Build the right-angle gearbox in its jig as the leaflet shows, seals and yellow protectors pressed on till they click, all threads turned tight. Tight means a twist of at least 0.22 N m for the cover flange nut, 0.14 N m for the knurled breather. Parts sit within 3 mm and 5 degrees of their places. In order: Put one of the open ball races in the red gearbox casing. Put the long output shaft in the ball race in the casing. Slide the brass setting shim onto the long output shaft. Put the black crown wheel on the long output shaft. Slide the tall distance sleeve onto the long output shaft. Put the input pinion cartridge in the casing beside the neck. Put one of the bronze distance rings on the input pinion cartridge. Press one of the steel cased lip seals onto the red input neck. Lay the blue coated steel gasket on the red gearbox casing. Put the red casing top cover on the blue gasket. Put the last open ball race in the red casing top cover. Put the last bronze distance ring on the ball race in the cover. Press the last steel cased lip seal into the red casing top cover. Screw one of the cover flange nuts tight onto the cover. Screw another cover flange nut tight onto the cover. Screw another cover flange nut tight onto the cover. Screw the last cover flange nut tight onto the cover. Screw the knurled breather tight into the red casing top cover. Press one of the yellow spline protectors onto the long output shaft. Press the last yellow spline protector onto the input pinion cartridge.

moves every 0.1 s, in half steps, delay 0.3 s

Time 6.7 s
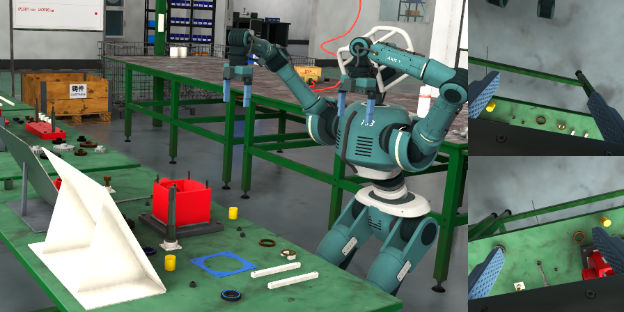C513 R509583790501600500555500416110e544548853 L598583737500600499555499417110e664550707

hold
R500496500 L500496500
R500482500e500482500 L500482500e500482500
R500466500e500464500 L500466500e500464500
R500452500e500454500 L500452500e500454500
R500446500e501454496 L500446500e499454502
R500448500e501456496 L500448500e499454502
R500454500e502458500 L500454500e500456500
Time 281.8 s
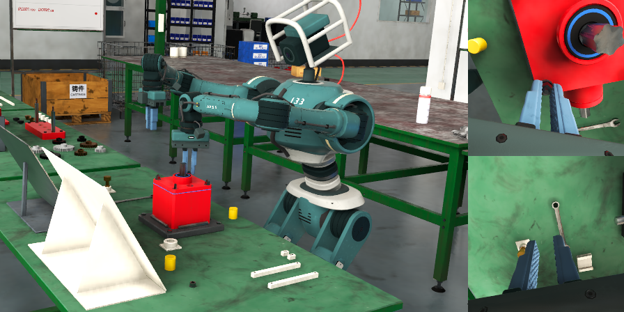C513 R439606781500600500555499417020e459576849 L474630726500600500400500508012e531573676

L499500496500620500500e501504498
L497500497500620500500
L498500499500620500500
L498500499500620500500e500504500
L498500499500612502500
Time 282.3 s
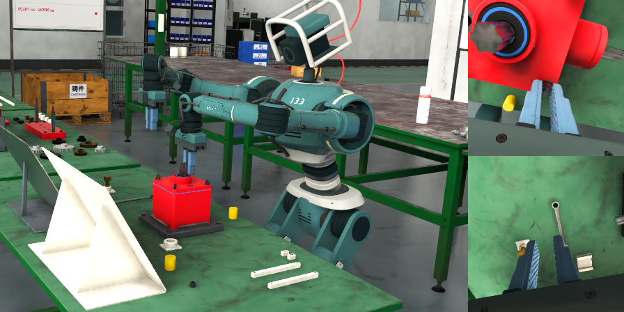C513 R439606781500600500555499417020e459576849 L474630726500600500462500592012e531575676

L498500499500570502500
L498500499500526500500
L498500499500504500500
hold
L498500499500500500510
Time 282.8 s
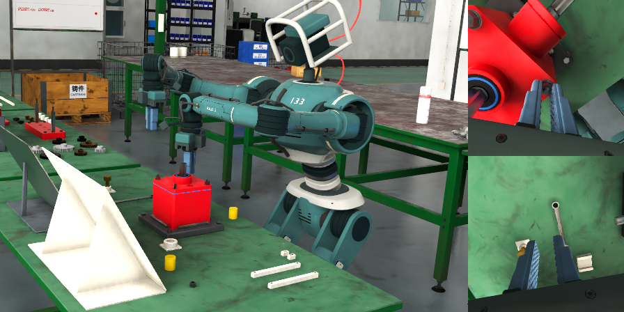C513 R439606781500600500555500417020e459576849 L474630726500600500545500589012e530576676

L498500499500498500508
hold
L500500502
L500500502500492500500
L500500502500452500500
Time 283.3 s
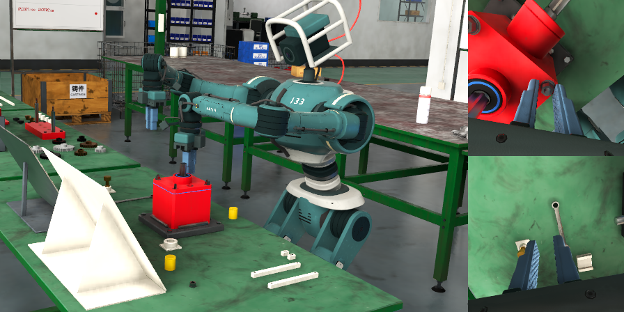C513 R439606781500600500555500417020e459576849 L474630726500600500545500589020e530576676

L500500500500408500500e502490500
L500500500500386500500
L500500500498380500500
L500500500498380500500
L500500500500380500500e502490500
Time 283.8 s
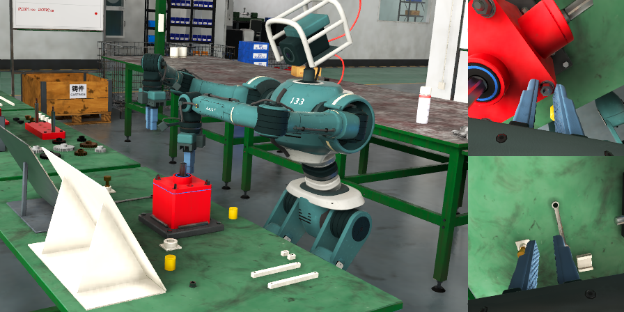C513 R439606781500600500555500417020e459576849 L474630726501600500513500599020e530576676

L500500500500380500500
L500500500500380500500
L500500500498380500500e500490502
L500500500498380500500
L500500500500380500500
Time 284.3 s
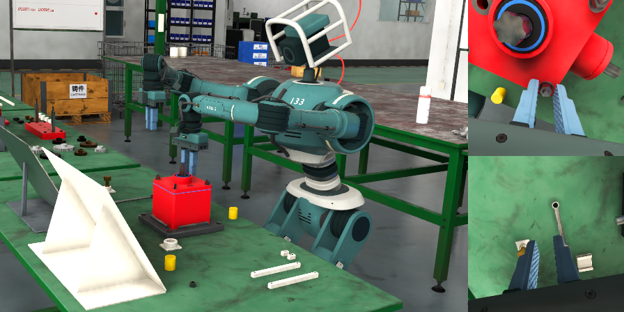C513 R439606781500600500555500417020e459576849 L474630726500600500413500549020e531574676

L500500500500380500500e502492500
L500500500500380500500
L500500502500378500500e502484501
L500500500500380500500
L500498500500380500500
